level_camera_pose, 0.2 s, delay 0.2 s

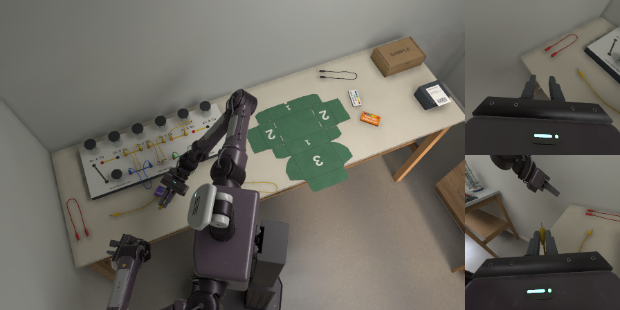R -298 1599 582, -52 34 -78, -83 0 55, 11. L -491 1609 398, -73 64 22, 29 0 96, 27. Base. Camera 2612, 0 89 45, 100 0 0
R426900396448534422417500555011 L377902350427564522529500596027 B500500500

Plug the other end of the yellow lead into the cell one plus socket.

R400904412448534421417500555000 L380906367427565522529500596032
